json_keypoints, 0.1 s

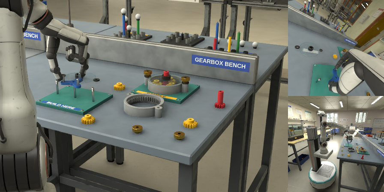R 505 274 91, 3 -1 -100, 92 -40 3, 36, tips 22 28 177, 22 106 178, 9 64 89, -14 61 79, -31 60 72. Base. Camera -458 -687 536, 76 53 -36, 57 -82 0
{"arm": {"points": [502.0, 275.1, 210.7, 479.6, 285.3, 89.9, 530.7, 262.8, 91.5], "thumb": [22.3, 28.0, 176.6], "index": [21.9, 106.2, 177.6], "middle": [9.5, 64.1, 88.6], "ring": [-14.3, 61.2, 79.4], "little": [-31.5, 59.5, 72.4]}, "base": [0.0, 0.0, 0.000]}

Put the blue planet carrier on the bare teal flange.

{"arm": {"points": [502.4, 275.1, 205.4, 487.5, 282.0, 84.8, 524.5, 265.4, 86.1], "thumb": [24.2, 50.0, 172.5], "index": [23.9, 84.9, 173.7], "middle": [9.5, 64.2, 88.5], "ring": [-14.4, 61.6, 79.0], "little": [-30.9, 59.5, 72.5]}, "base": [0.0, 0.1, 0.000]}
